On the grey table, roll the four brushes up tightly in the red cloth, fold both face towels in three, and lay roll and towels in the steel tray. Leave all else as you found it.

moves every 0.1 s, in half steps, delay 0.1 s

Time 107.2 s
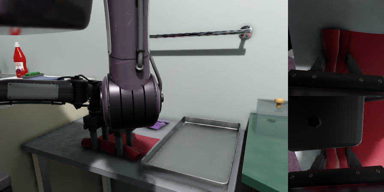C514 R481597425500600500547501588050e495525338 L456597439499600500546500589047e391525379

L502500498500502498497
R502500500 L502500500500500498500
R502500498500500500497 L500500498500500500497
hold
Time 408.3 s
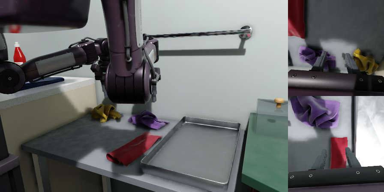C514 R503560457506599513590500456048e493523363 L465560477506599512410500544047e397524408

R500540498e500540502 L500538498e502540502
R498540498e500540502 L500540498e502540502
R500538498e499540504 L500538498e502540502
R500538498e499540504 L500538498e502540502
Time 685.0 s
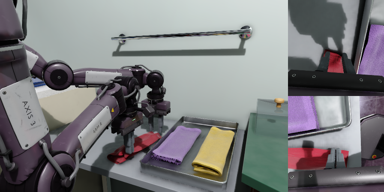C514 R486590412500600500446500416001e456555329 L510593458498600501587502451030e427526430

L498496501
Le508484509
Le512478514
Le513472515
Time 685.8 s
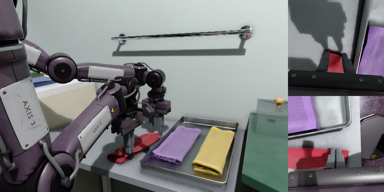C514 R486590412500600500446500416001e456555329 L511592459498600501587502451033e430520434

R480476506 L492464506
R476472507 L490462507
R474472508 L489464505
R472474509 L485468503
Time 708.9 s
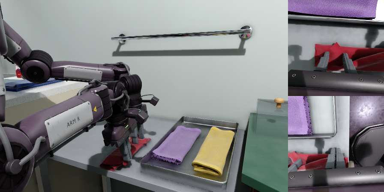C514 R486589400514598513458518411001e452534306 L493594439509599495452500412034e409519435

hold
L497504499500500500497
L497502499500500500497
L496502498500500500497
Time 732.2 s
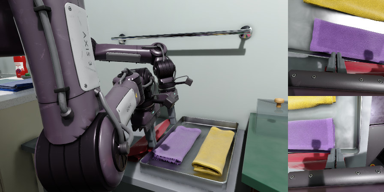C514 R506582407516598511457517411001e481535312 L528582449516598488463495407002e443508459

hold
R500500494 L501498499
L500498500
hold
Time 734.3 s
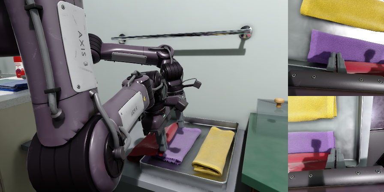C514 R514584403518598510458517411001e480535310 L536584445517598488463496407002e450506455

R503500497
hold
hold
hold
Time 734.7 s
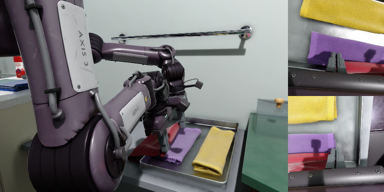C514 R515584402518598510458517411001e480535310 L537584444517598489463496407002e451506455

hold
hold
R499498499
R494486500 L493486501
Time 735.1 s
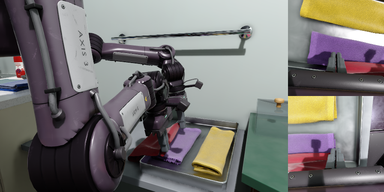C514 R515584402518598510458517411001e480535310 L537584444517598489463496407002e451506455

R491474502 L489474502
R488470505501500501500 L487470503
R487470503 L486470505
R488472505 L487472503499500501500
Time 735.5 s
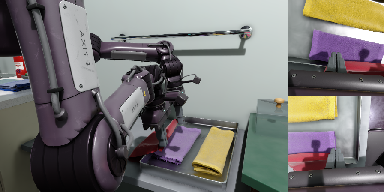C514 R513579403518598510458517411001e481535310 L535579445517598489463496407002e449506456

R488474505 L487474503
R488476505501500501500 L487476503
R487476503 L487478503
R486478505 L487478503501500501500e502488511
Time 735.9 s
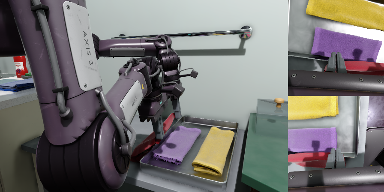C514 R511574404517598510458517411001e482535311 L532574446517598488463495407002e447505459

R488480505 L486480505e502484514
R488482505501500501500 L486482505500500503500e499484514
R487484503 L486482505e498486513
R486484505 L488482505e496484514
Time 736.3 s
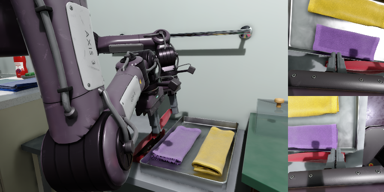C514 R509570405516598511458517411001e483535312 L530570447515598488463495407002e446503462

R487484506 L487484503e498482515
R486486505501500501500 L486486505501500501500e496482517
R487488503 L486488505e498484515
R491492502 L491492502e499490508
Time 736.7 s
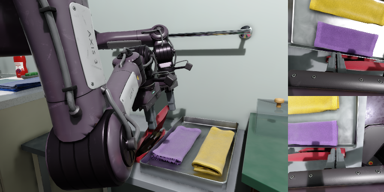C514 R506567407516598511458517411001e483535314 L527567449515598489463495407002e444499466

hold
hold
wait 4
L499500496
hold
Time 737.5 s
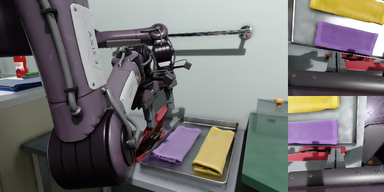C514 R505566407516598511458517411001e484535314 L526566449515598489463495407002e444498467

hold
hold
R500498497 L501496499
R502496496 L503494497e510488502
R503496495 L504494496e510482505
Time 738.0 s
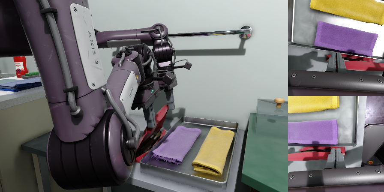C514 R505566407516598511458517411001e484535314 L527566449515598489463495407002e444498467

R504496496 L503494497e508484503
R504494496 L503494497e507488502
R503494497 L503494497e507488502
R502496496501502499500 L503494497e507488502
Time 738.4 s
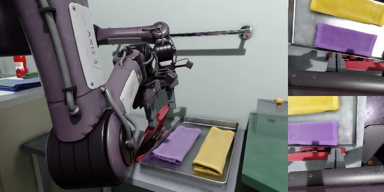C514 R506565406516598511458517411001e483535314 L528566448515598489463495407002e445495468

R503496495 L503494497e507488502
R503494495 L504496496e507488502
R503494497499500499500 L504494496e507488502
R503496497 L503494497e504488502
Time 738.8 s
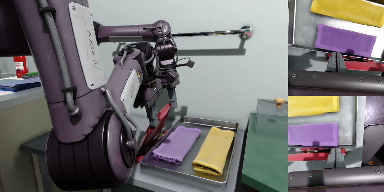C514 R507564406516598512457518411001e484535313 L529565448515598489463495407002e447493469

R504496496 L503494497e507484502
R504494496 L503496497e507484502
R502494496 L503496495501500499500e506490500
R502496496 L504494496e506490500
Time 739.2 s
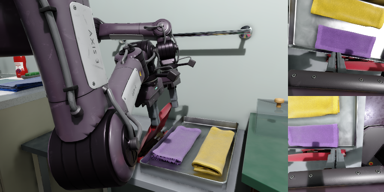C514 R508564405517598511457518411001e484535313 L530564448515598489463495407002e448490469

R503496497 L503494497e508486501
R503496497 Le506490500
R500498497
hold
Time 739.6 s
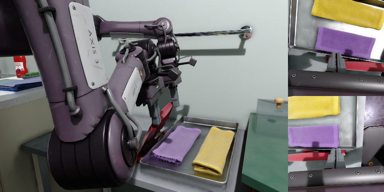C514 R509563405517598511457518411001e484535313 L531563447515598489463495407002e449487470

hold
hold
R506506495 L506506495499500499500
R513512491499500499500 L512512489
R515516490 L515516490e515494490
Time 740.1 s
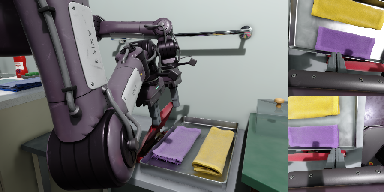C514 R510564405517598511457518411001e484535313 L531564447516598489463495407002e449488469

R515516490 L515516490499502499500e518490490
R515516490 L513516491
R515516492500498497500 L512516492
R512518492 L512518492500500497500
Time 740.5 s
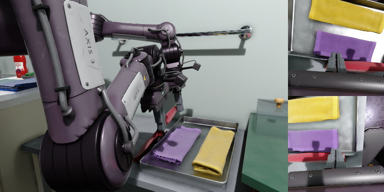C514 R513567403517598511457517411001e483534311 L535568445516598487462494408002e452487467

R512520492499500499500 L512518492
R512520492499500499500 L509518492
R512520492 L509520492
R510522494 L510522491499500499500
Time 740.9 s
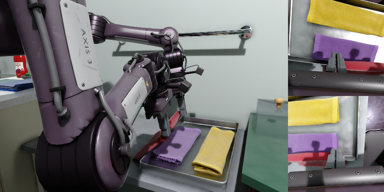C514 R516572402519598510458517411001e482534310 L537572444517598487462495408002e454489465

R510522494500500497500 L509522492
R509524492 L509522495
R507524493 L509522495500500497500
R506520495 L506522495
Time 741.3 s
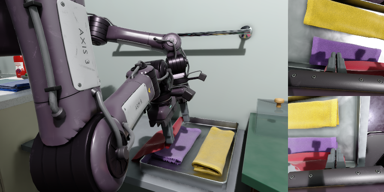C514 R519577400520598510459518411001e481534309 L540578442518598487462494408002e457490461

R504518496499500499500 L503520495
R503518497 L500518497e507516483
R503516497 L501516499e506512486
R501514499 L501514499e508506488
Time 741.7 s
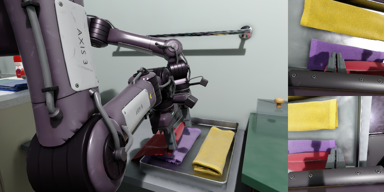C514 R520582399520597509459517411001e481534308 L541582442519597487462495408002e458493458

R501512499 L500512497
R500512497 L499512499
R499510499 L499510499
R499506499 L499504499
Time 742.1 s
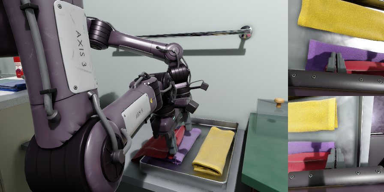C514 R521585399520597509459517411001e480535308 L542586441518597487462495408002e459494457

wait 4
L497498500
hold
L497498500
hold
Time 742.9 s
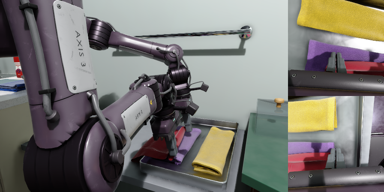C514 R521586399520597509459517411001e480535308 L542587441519597487462495408002e459494456

L497498500
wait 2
R501498499 L500498497
R504498496 L503498497
R506498495 L506498495
R504498496 L504498496
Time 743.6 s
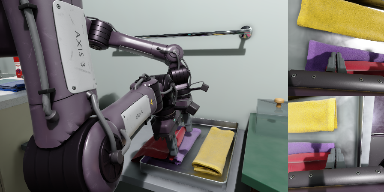C514 R522586399520597509459517411001e480535308 L542587441519597487462495408002e459494456

R504500496 L504498496
R504500496 L503498495
R504498496 L503498495
R504498496 L504498496
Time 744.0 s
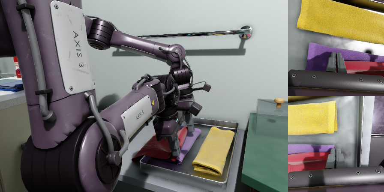C514 R523586398520597509459517411001e479535308 L544587440519597487462495408002e461494454

R504498496 L504498496
R504500496 L504498496
R504500496 L504498496
R504498496 L503498497
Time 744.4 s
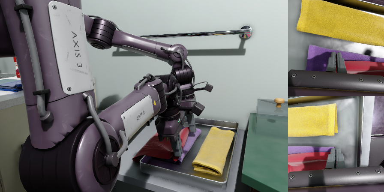C514 R525586397520597509459517411001e479535308 L546587440519597487462495408002e463494452

R503498497
hold
hold
R499498499
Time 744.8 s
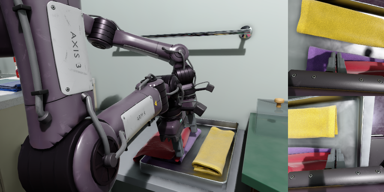C514 R526586397520597509459517411001e478535309 L546587439519597487462495408002e463493451

hold
hold
hold
hold
hold
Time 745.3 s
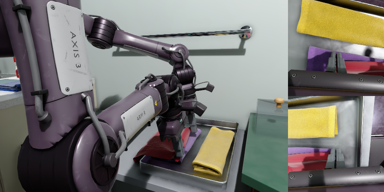C514 R526586397520597509459517411001e478535308 L546587439519597487462495408002e463493451

hold
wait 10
R499502499500500500526 L499500499500500500526
R499504499 L499502499
hold
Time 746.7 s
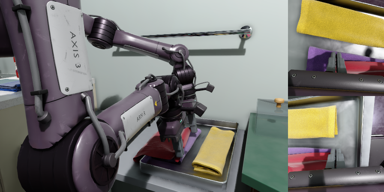C514 R526586397520597509459517411001e478535308 L546587439518597487462495408002e464493451

R497500500 L496500498
R497500500 L496500498
hold
hold
hold
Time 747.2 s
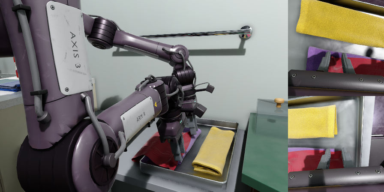C514 R525587397520597509459517411027e478535308 L546587439518597487462495408028e464493451

R500492500 L499490499
R501482499 L499480499
R501470499 L500470500
R500466497 L501466499
R500470497 L501468499
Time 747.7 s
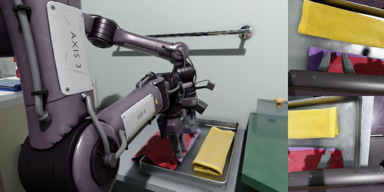C514 R526583397520597510459517411027e479535309 L547584439518597487462495408028e463492452

R500476497500498500497 L500476500500498500497
R500486500497488500500 L500486503499486501497
R497494500493476501500 L499492501497476503500
R497498500493470501497 L496496501497472505500
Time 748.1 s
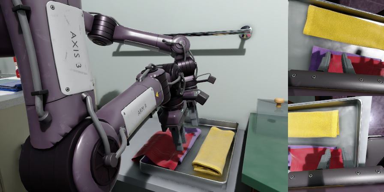C514 R526578396520598510462517409027e479535309 L548579440519597487466494406028e463491454

R496498501493470501497 L497496503497470505500
R496498501493470501500 L497496503498470504497
R496498504493470501497 L496498504498470504500
R494500502493470501500 L495498507497470505497
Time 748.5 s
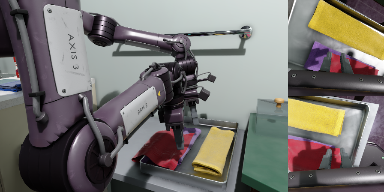C514 R526578397517598508484511402021e477535311 L547579440518598489488491401022e464491453

R494498505493470501497 L494498508497470505500
R491498505493470501500 L495496507498470504497
R491498505493470501497 L494498508498470504500
R491498505493470501500 L494498508498472504497
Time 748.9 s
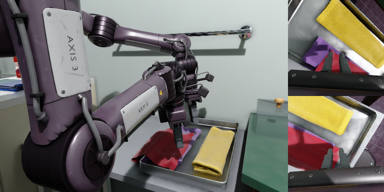C514 R525578398514599506507505400015e476536314 L547578442516598491511489401016e464492452

R493498507494470502497 L492496509497472503500
R491498508491470502500 L492496509498470504497
R488498508493470501497 L492498512497470505500
R487498509493470501500 L492498512497470505497
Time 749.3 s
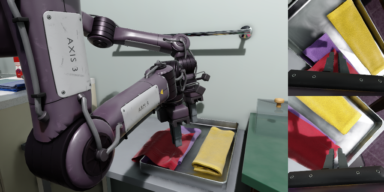C514 R523578399512599504529500404009e476536318 L546578444515599493533488407010e463492452

R488500508493470501505 L492496512498470504500
R487498509493470501500 L491496511498472504500
R485498510493470501500 L488498513498472504500
R484498512493470501500 L489498515496470504500
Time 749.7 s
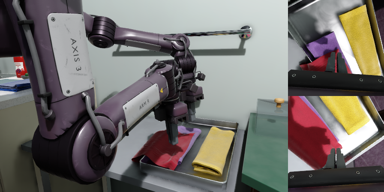C514 R521578402510599501551495414002e476536321 L545578447513599494554488417004e464492452

R484498512493470501500 L489498515496470504500
R484498512493470501500 L488498516498470504500
R484498512494470502500 L486498518498470504500
R482498513494470502500 L486498518497472505500
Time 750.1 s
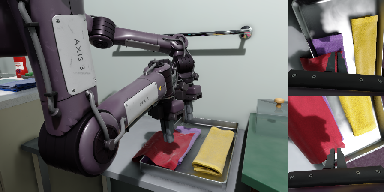C514 R518578404510600497569491428005e476536324 L543578451511599494572488432004e463493453

R484500512493472501500e498496528 L488498516497474505500
R488500508496484501500e500496521 L492498509500484503500
Re501498510
R499498499500500500500
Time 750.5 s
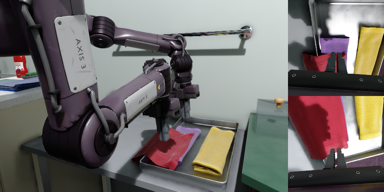C514 R515578407509599495581490443005e476535328 L541578455509599494583489446004e463492453

L497498497500500500500
hold
R499500499
B499501501
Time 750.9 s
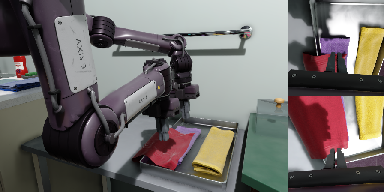C514 R515578407509599495582490443005e476535328 L541578455509599494584489446004e463492453

B492505506
L496496498 B479512514
B467519521
B463521523
